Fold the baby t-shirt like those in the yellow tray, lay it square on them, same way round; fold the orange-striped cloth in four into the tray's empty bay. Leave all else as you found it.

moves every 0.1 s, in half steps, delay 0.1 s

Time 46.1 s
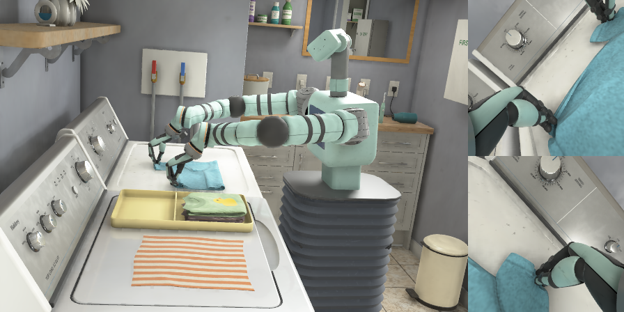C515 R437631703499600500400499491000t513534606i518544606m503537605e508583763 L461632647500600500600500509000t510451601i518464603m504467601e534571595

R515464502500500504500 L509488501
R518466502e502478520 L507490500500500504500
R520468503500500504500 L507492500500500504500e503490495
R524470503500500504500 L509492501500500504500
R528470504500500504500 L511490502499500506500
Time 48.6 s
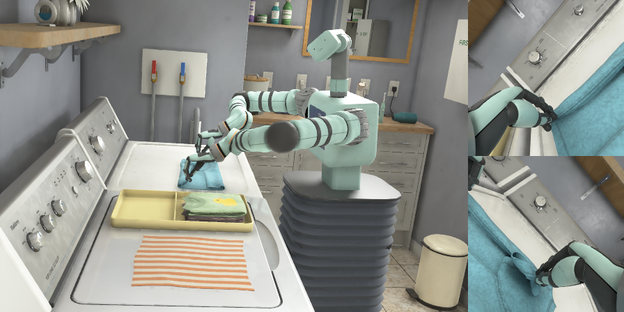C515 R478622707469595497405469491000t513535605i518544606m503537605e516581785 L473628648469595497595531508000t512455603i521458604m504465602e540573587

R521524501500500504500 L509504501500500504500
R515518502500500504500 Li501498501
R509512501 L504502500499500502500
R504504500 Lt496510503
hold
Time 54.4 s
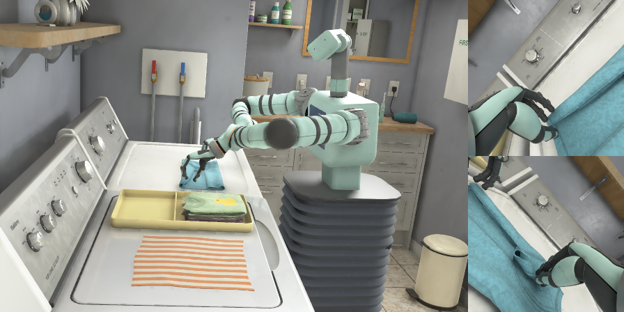C515 R482628708466594496406466491000t513535605i518544606m503537605e517586786 L473626650477597498597523509021t508478605i523443605m503447604e539571588

L494496513501500479500t502500500i498500500
L493500515503500480500t502499500
L494504517502500482500t502499500i498501500
L494504517501500487500i498501500
L496506514502500489500
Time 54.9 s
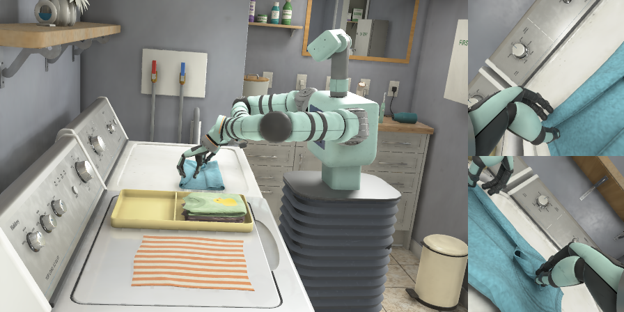C515 R482628708466594496406466491000t513535605i518544606m503537605e517586786 L472626654496600499599504509023t510479605i520443605m503444605e535567593

L499504509500500493500t501500499i499500500
Li499500500
L502500501500500500500t501500500
Lt501500500
hold
L501502498t501499500
L501510498
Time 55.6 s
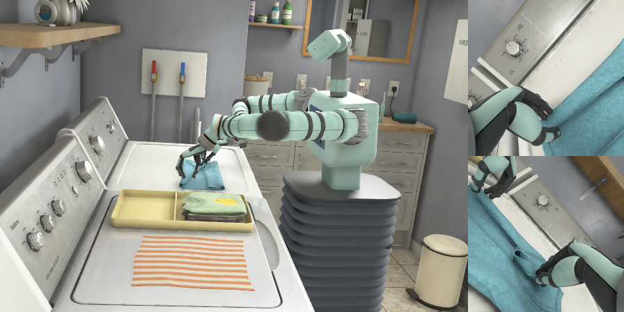C515 R482628708466594496406466491000t513535605i518544606m503537605e517586786 L471627656500600500600500509022t512478604i518443605m503444605e534567596

L503514499
L502514501
L502516501
L503516499
L503512499e499500502
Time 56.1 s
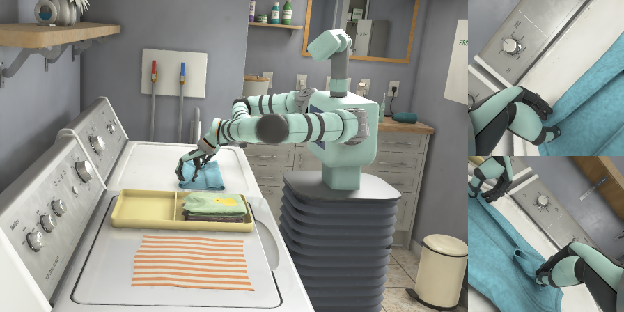C515 R482628708466594496406466491000t513535605i518544606m503537605e517586786 L471631656500600500600500509021t513478604i518443605m503444605e533570596

hold
Lm500499501
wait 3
Lt500495500i500504500m500505500
hold
L502502501i500504500m500505500
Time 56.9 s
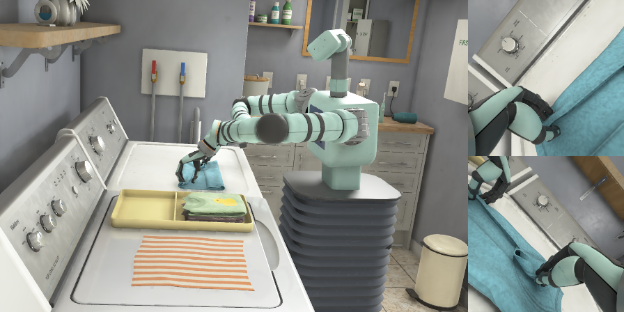C515 R482628708466594496406466491000t513535605i518544606m503537605e517586786 L471632656500600500600500509017t513475604i518445605m503446605e533570597

Lt500496500i500504500m500505500
Lt500496500i500504500m500505500
Lt500496500i500505500m500505500
Lt500496500i500505500m500505500
Lt500495500i500505500m500506500
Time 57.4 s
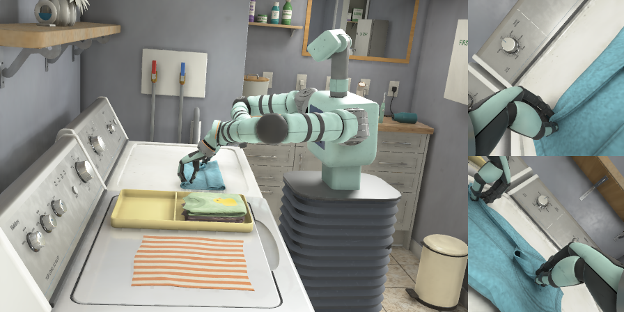C515 R482628708466594496406466491000t513535605i518544606m503537605e517586786 L471632656500600500600500509005t513470605i518451605m503453605e533570597

Lt500495500i500505500m500506500
Lt500494500i499506500m500506500
Lt500492499i499506499m501506499
Lt500496499i500507498
L501502498t501490498i500505499
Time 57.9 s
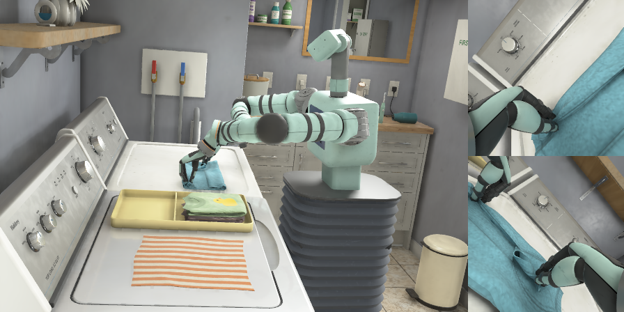C515 R483628708466594496406466491000t513535605i518544606m503537605e517586786 L471632656500600500600500509000t512470606i518456606m503459607e533570597

Lt501485496i499507498m500506497
Lt501480493i498509496m500507496
Lt502479493i498510496
hold
hold
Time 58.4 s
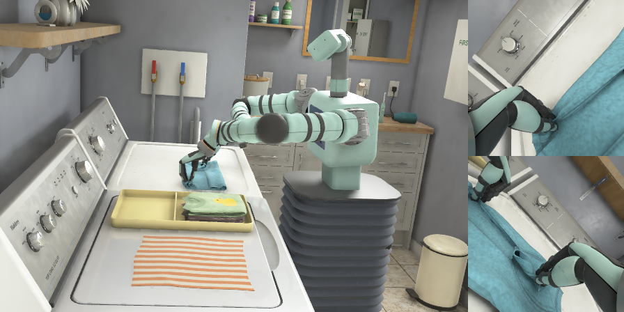C515 R482628708466594496406466491000t513535605i518544606m503537605e517586786 L471632656500600500600500509000t512469606i517457606m502460606e533570597

hold
L500502500
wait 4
L503496499
L506488499
L509486501501500503500
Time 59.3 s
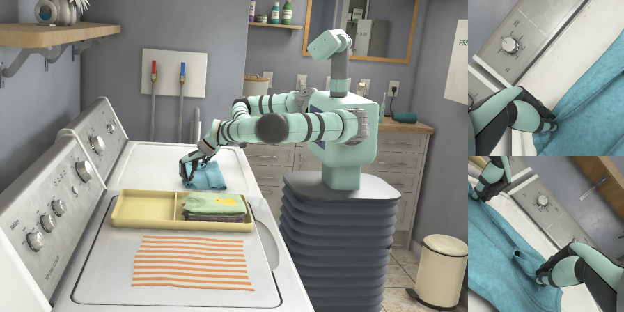C515 R482628708466594496406466491000t513535605i518544606m503537605e517586786 L471631656500600500600500509000t512469606i516457606m502460606e533569597

R503500499 L511488502500500504500
L513490501499500509500
L513494501500500512500
L514498500500500512500
L516500501498500511500
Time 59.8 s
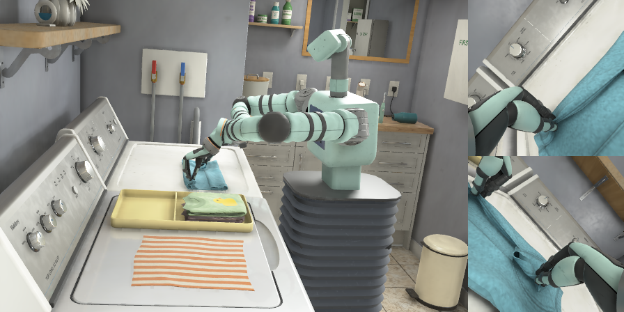C515 R483628708466594496406466491000t513535605i518544606m503537605e517586786 L474628656493600499599507509000t512468606i516456606m502460606e534568595

L515502502498500511500
L513504501498500511500
L511504502499500509500
L507502500
L506502499501500503500
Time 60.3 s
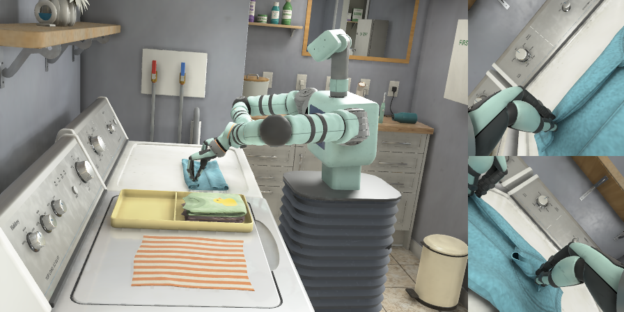C515 R483628708466594496406466491000t513535605i518544606m503537605e517586786 L476629657484599498598516509000t512468606i516456606m502460606e535570593

hold
L502500501
hold
Rt506540475 Lt502481494
Rt504529484i497482490m501497496 Lt502488496i501504498m501500498
Rt501504496i499501498m500513501 Lt501503498i501492500m500488499
Rt500485499i499515500m500522501 Lt501513498i501485500m500481499
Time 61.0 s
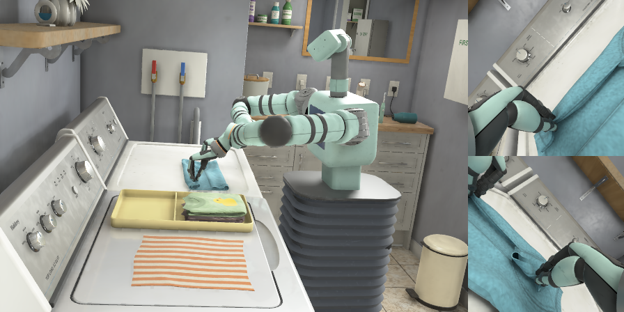C515 R483628708466594496406466491000t513535605i519544606m504537605e517586786 L477629657483599499598517509000t512468606i517456606m502459606e536571593

Rt499481499i499516499m499521501 Lt500516499i500483500m501483500
Rt499481500i499514499m500514500 Lt500512500i500489499
Rt499492500i500505499m500505500 Lt500505500i500496499
Ri500501500
hold
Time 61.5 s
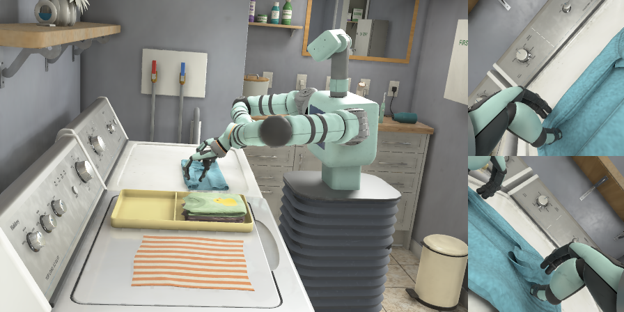C515 R483628708466594496406466491031t513518604i518561605m503561605e517586786 L477629657483599499598517509030t513482605i518439605m503439605e536571593

hold
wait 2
R506488501501500498500 L504488500
R509476501500500496500 L506476501499500497500
R512462500501500491500 L509462501500500496500
R512452500502500489500e492456502 L512452500500502496500
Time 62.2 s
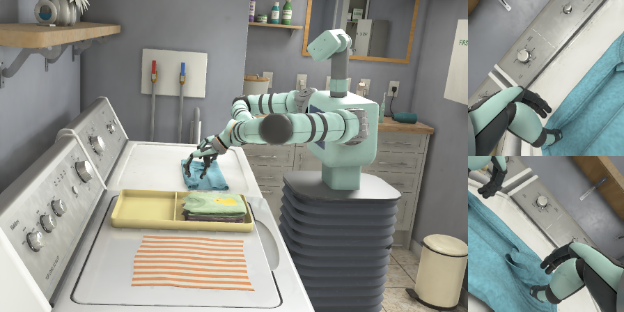C515 R484624708469595497406468491031t512517604i518561605m503561605e517585786 L477626657484599498598516509030t513482604i518439605m503439606e536569593

R506448501503492488500 L514446497500508493500
R501446503503484483500 L515446495499516490500
R495448504504480482500 L519446493498520492500
R491450506505478484500 L521448489498522492500e525458478
R487452506505478484500 L521450485501522491500e529462476
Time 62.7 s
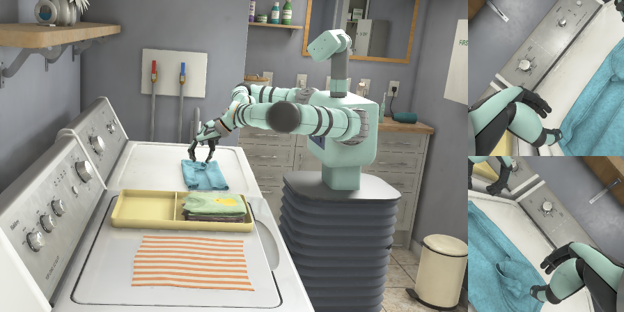C515 R484610709483598497404483478031t512518604i518561605m503561605e517572789 L481611655491600499600509496030t513482604i518439605m503439606e540559588

R481454507503480483500 L525452483501522491500e530474474
R477460507503480483500 L526458481500520493500
R475466506504482486500 L523464481500518493500
R480476506504486490500 L518474486500514493500
R485484505501490494500 L515482488499510494500
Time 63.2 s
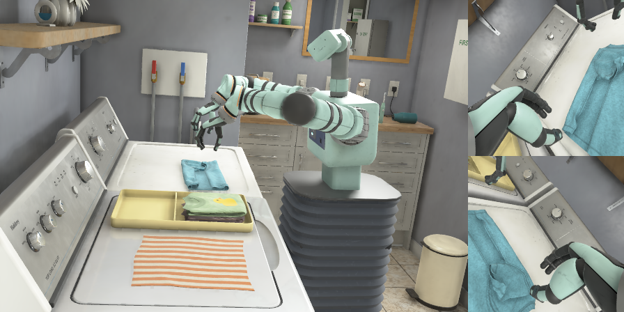C515 R478599710498600499408498460031t512518604i518561605m503561605e519564792 L488599651498600500597502477030t513482604i518439605m503439606e548551581

R492492505 L509492494
R499498502
R502500501500500500500
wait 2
R505512496500502500500
R507524493500504500500
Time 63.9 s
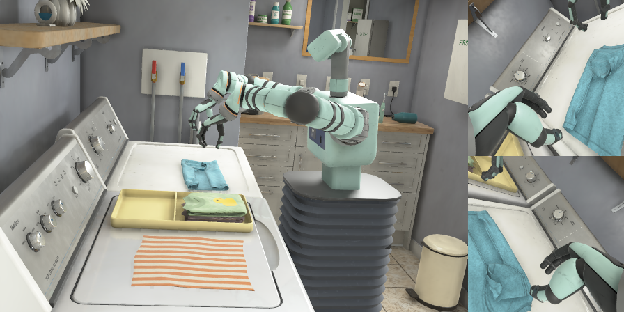C515 R477597711500600500410500457031t512518604i518561605m503561605e519563792 L489597649500600500597500474030t513482604i518439605m503439606e550550580

R509536489500506500500 L503500499
R510546487500508500500
R510554487500510500500
R510560487500510500500
R509562489501512503500
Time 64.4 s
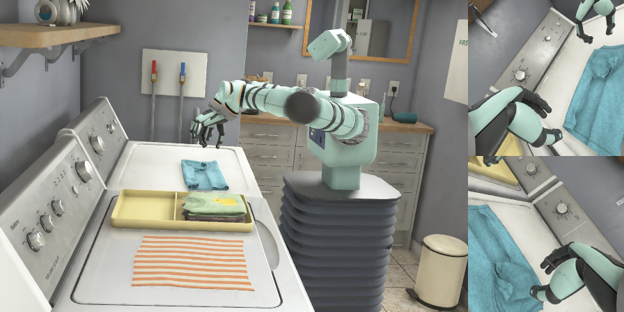C515 R479608708501600500407500463031t512518604i518561605m503561605e517568790 L489597649500600500597500475030t513482604i518439605m503439606e550550580

R510562492500512500500
R509558494500508500500
R507552497500506500500
R506542499500504500500
R503528499499504502500
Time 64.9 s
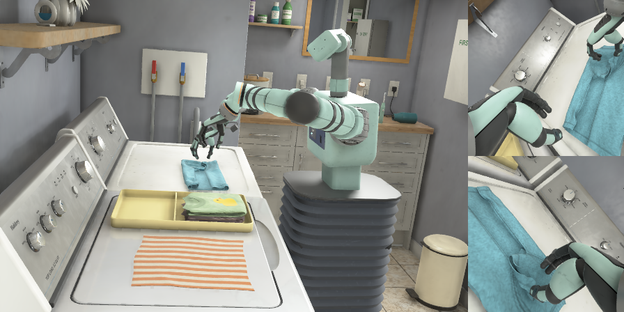C515 R480625706501600500404500472031t512518604i518561605m503561605e516578786 L489597649500600500597500475030t513482604i518439605m503439606e550550580

R503514499
hold
hold
R511502502
R518502502
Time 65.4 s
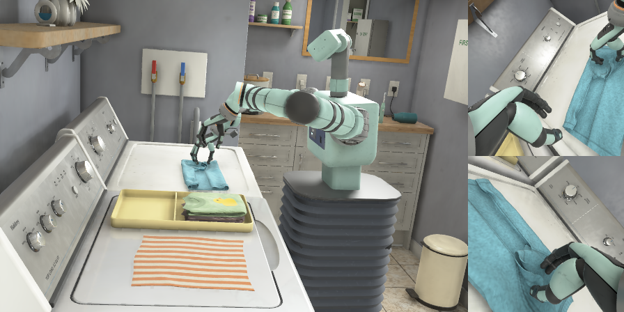C515 R480628706500600499403500474031t512518604i518561605m503561605e516580786 L489597649500600500597500475030t513482604i518439605m503439606e550550580

R522502502
R522502502
R522500502
R522500502
R521500501
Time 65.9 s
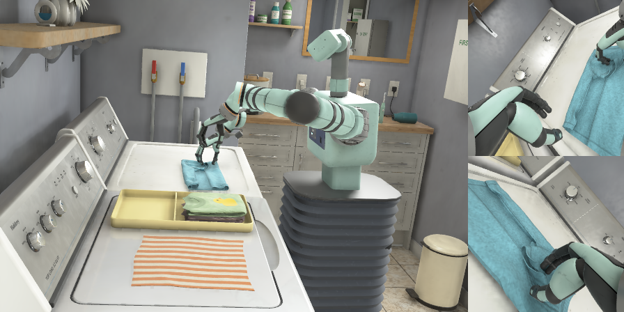C515 R486629706500600499404500474031t512518604i518561605m503561605e516580787 L489597649500600500597500475030t513482604i518439605m503439606e550550580

R521500501
R521498501
R521498501
R519492500
R516488501
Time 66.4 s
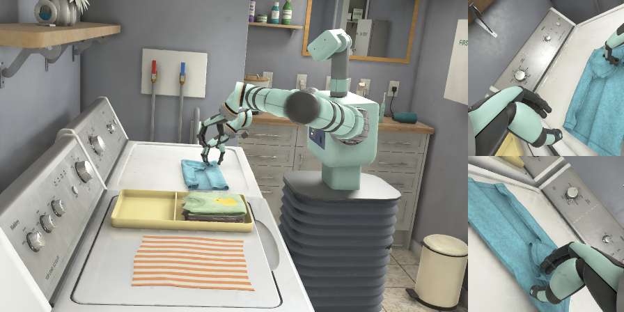C515 R491629706500600499403500474031t512518604i518561605m503561605e517580788 L489597649500600500597500475030t513482604i518439605m503439606e550550580

hold
R504498500
hold
hold
R501496498500498500500 L504502500500506500500
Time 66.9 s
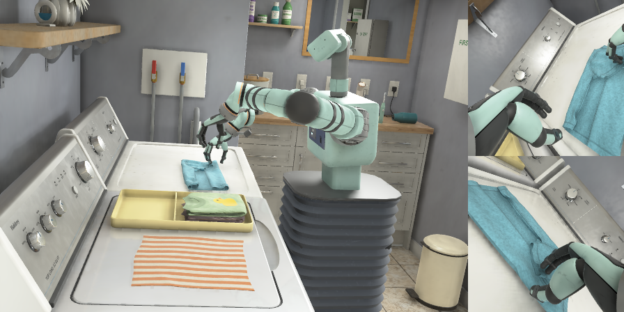C515 R493627706500600499403500474031t512518604i518561605m503561605e517579788 L489597649500600500597500475030t513482604i518439605m503439606e550550580

R501490498500494500500 L506506501500512500500
R501482498500490500500 L507512500500518500500
R501478498500488500500 L510514499500522500500
R500476496500488500500 L512516500500526500500
R497476493500486500500 L510518499502528501500
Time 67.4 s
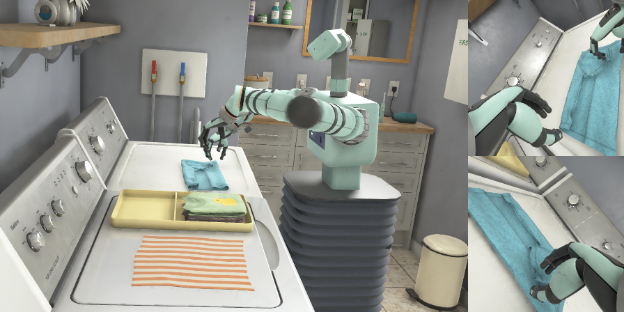C515 R493623706500600500406500466031t512518604i518561605m503561605e517577789 L490600649500600500592500460030t513482604i518439605m503439606e552553578

R495478492500486500500 L510518499502530501500
R496482491500486500500 L512518500500530500500
R495484490500482500500 L512518500500528500500
R494486487500480500500 L509516501500526500500
R493490481500476500500 L509516501500522500500
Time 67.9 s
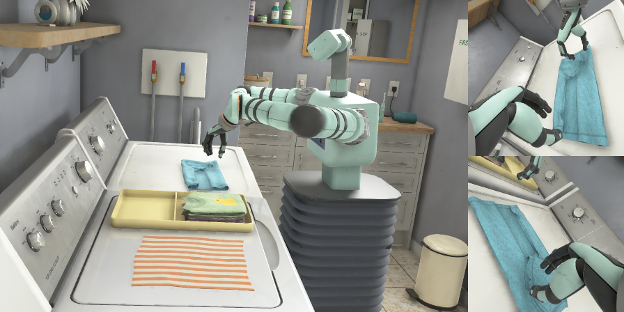C515 R491617703500600500412500452031t512518604i518561605m503561605e517574789 L493605649500600500577500436030t513482604i518439605m503439606e554558575

R491490473500472500500 L509516501500520500500
R487490464499470502500 L510514499500520500500
R485490460499470502500 L512514500500520500500
R484492454500470500500 L511516502500520500500
R481492451500470500500 L509514501500520500500
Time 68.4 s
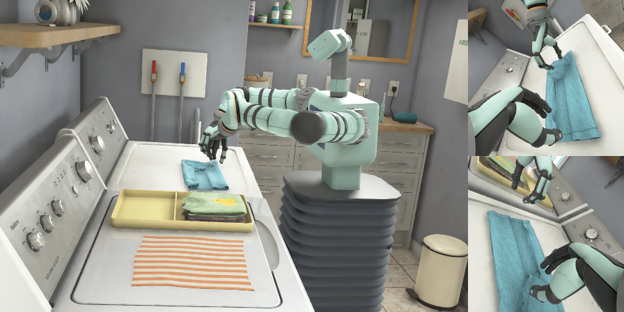C515 R487614694500600500428500430031t512518604i518561605m503561605e515575785 L495609649500600500563500422030t513482604i518439605m503439606e554562574

R483492447499470502500 L509514501500520500500
R484494446499472502500 L509514501500520500500
R483496447500472500500 L509516501500520500500
R485496448500470500500 L508516503500520500500
R488498450499470502500 L508514503500518500500
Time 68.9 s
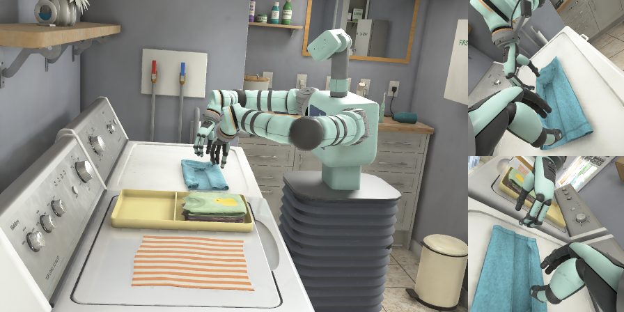C515 R482613679501600501451501413031t512518604i518561605m503561605e510577772 L497613649500600500546500411030t513482604i518439605m503439606e554566573

R490500451497470501500 L506514501500518500500
R492504453497470501500 L505516503500516500500
R492510453499470502500 L507516504500514500500
R493516454501472503500 L508516503500514500500
R495520452500472500500 L506518501500514500500
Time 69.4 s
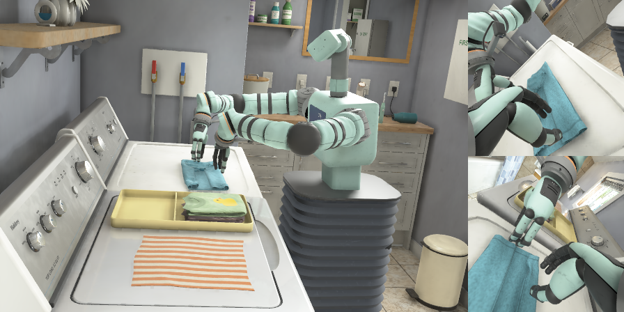C515 R479614665501600500478500402031t512518604i518561605m503561605e507580757 L498617650500600500531500405030t513482604i518439605m503439606e553570574

R497524451500470500500 L506518501500514500500
R497526451499470502500 L505516503500514500500
R498526454499472502500 L505514503500514500500
R499524460499476502500 L503514502500512500500
R501520468499482502500 L503512502500508500500
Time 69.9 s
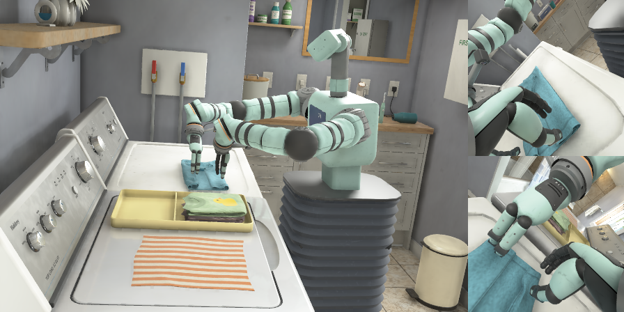C515 R477621652501600500506500400031t512518604i518561605m503561605e508584739 L499622650500600500518500402030t513482604i518439605m503439606e552574575

R502516478499488502500 L503508502499506502500
R502508489499494502500
hold
R501500503500500500500
hold
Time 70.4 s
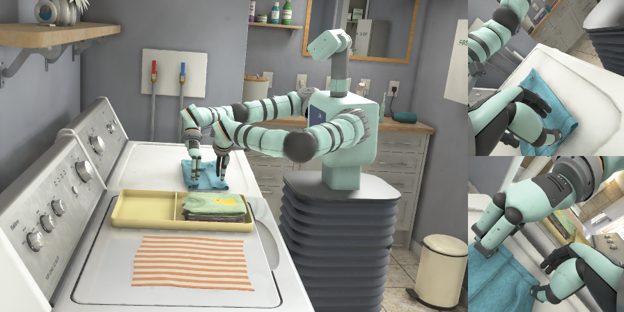C515 R477624647500600500514500401031t512518604i518561605m503561605e511585731 L499624650500600500515500401030t513482604i518439605m503439606e551576576

hold
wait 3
R502498504
hold
hold
hold
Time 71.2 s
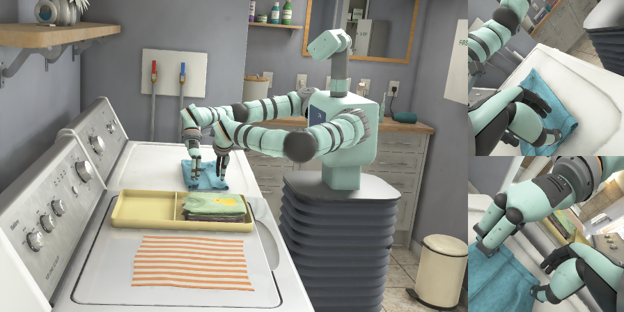C515 R477624648501600500514500401031t512518604i518561605m503561605e510585731 L499624650500600500515500401030t513482604i518439605m503439606e551576576

R500512500 L503512499
R499524497 L501524498
R500528496 L501528498
R500526496 L502526497
R501516498 L501516498
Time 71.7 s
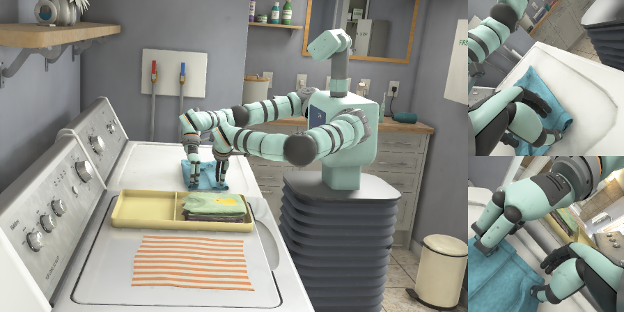C515 R477629647501600500514500401031t512518604i518561605m503561605e511587729 L499628650500600500515500401030t513482604i518439605m503439606e552578576

hold
hold
hold
hold
R502506501 L502506501
R502512501 L502512501
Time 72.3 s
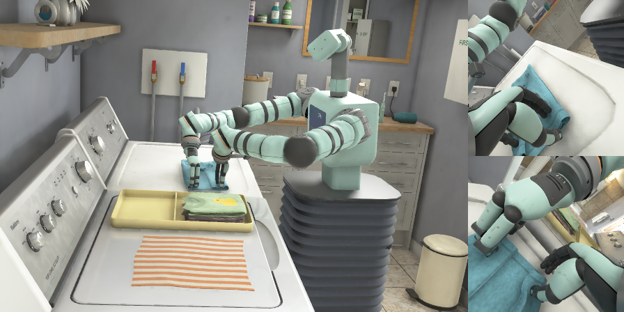C515 R477630646501600500514500401031t512518604i518561605m503561605e512588729 L499630649500600500515500401030t513482604i518439605m503439606e552579576

R502514501 L502514501
R502512501 L503514502
hold
hold
R501504503 Li500499501m500499500
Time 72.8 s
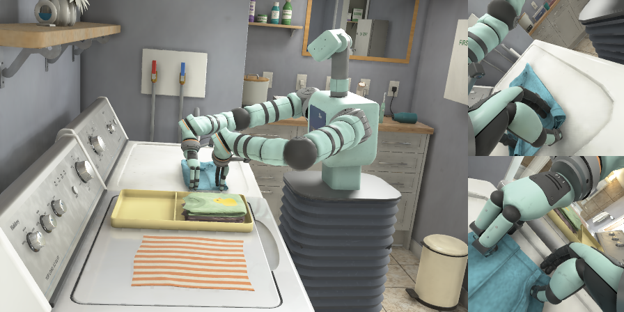C515 R477633646500600500514500401031t512518604i518561605m503561605e512590728 L499632650499600500515500401030t513482604i518440605m503440605e552581576

Rt501500501
Rt501502500i500498500m500497500 Lt500497500i500501500m500502500
R501504503t501505500i500496500m500495500 Lt500495500i500505500m500504500
R501504506i500496500m500495500 L500504504t500495500m500504500
R500504507i500496500m500495500 L500504504t500495500i500505500m500504500
Rt500504500i500496500m500495500 L500504504t500496500i500505500m500504500e493494503
R501504506i500496500m500495500 L500504504t500496500i500505500m500504501
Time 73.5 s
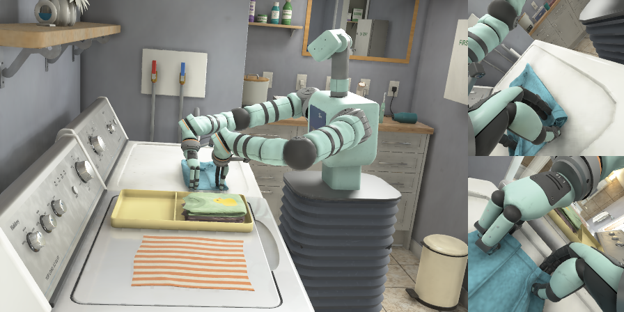C515 R476633647500600500514500401022t512522604i518557605m503555605e512590729 L499632650499600500515500401020t513477605i518445605m504444605e551581576

Rt500503500i500496500m500495500 L501504503t500495500i500505500m500504501
R499504506t501503500i500495500m500494500 L501504503t500495500i500505500m500505500
R500504507t501503500i500495500m500494499 L501504506t500494500i500506500m500505500
R500504507t500503500i500495500m500494499 Lt500494500i500506500m500505500
R500504507t500503501i500495500m500494500 L500504504t500494500i500506500m500505500
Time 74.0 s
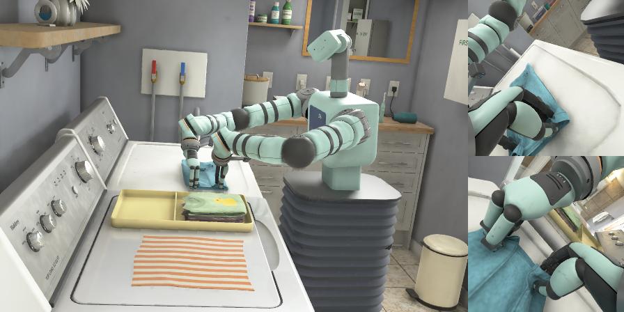C515 R476633648500600500514500401010t512526604i518550605m503547606e512590730 L499632652499600500515500401008t512471605i518451606m504451605e550580577

Rt500503501i500494500m500495500 L500504504t500494500i500507499m500505500
R501504506t500503501i500494500m500494500 L501506506t500492499i500507498m500505500
Rt500505500i500493499m500494499 Lt500495499i500506498m500506500
R500504504t500507500i500492498 Lt500496498i500503499m500506499
Rt501507498i499494498 Lt501489497i499504498m500502498
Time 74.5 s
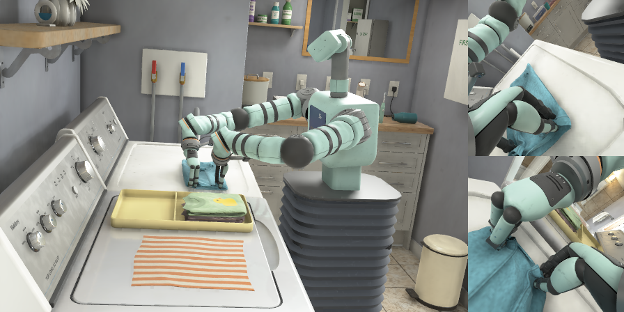C515 R476632649500600500514500401003t512529605i518545606m503542607e511591732 L499632653499600500515500401000t512470606i518457606m503457606e550580577

Rt501515495i498490496m501492496 Lt502482495i499508497m500503497
Rt502521492i498486494m501490495 Lt502476492i498511495m501505497
Rt502522492i498486494m502489495 Lt503476491i498513495
Rt503522492i500486494
Lt503477491m500506497
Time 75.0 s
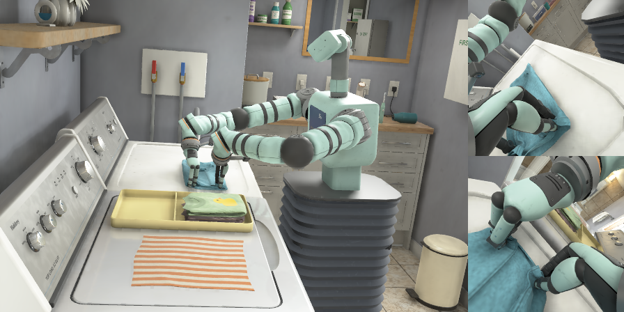C515 R476632650500600500514500401000t511529605i516542605m503542607e511591732 L499632653499600500515500401000t511468606i515456606m504457605e550580577

Rm497490494
R502506501
hold
hold
hold
